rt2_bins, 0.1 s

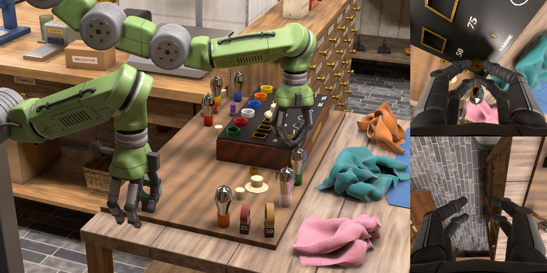R 503 -180 152, 0 0 -100, 0 100 0, 40, tips 18 -28 146, 18 28 146, -18 28 146, -18 -28 146. L 670 348 104, 3 -6 -100, 87 49 0, 15, tips 18 13 146, 18 -18 146, -18 -5 146, -18 5 147. Base. Camera 1036 -1121 821, -34 84 -43, 93 38 0

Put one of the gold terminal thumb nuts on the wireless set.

0 128 128 128 128 128 128 174 128 128 128 128 128 128 128 128 128 128 128 128 126 127 128 128 128 93 254 128 128 128 128 128 128 128 128 128 128 128 128 128 128 128
